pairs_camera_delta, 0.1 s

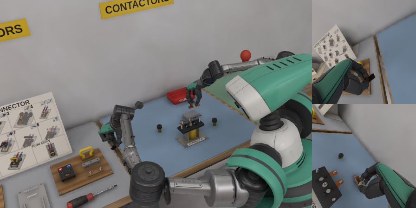R 184 -5 1468, 8 85 52, -77 -28 58, 7, tips 15 36 124, 24 59 125, 6 57 125, -10 43 56, -22 41 51. L -169 163 1271, 9 85 51, 76 27 -59, 8, tips 15 -35 124, 24 -58 125, 7 -57 125, -10 -43 56, -22 -42 51. Base. Camera 896, -9 -85 -51

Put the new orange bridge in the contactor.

R: position x=-17 y=+32 z=-53 rotation rx=-1.0 ry=-9.0 rz=-5.4 grip=-7 thumb thumb_x=+1 thumb_y=+10 thumb_z=-3 index index_x=-1 index_y=-5 index_z=-1 middle middle_x=+1 middle_y=-5 middle_z=-2 ring ring_x=+0 ring_y=+0 ring_z=+0 little little_x=+1 little_y=-1 little_z=+1 | L: position x=+0 y=+0 z=+0 grip=-8 thumb thumb_x=+1 thumb_y=-10 thumb_z=-3 index index_x=-1 index_y=+6 index_z=-3 middle middle_x=-1 middle_y=+5 middle_z=-2 ring ring_x=+0 ring_y=+0 ring_z=+0 little little_x=+0 little_y=+0 little_z=+0 | base forward=+0 left=+0 turn_left=+0.0
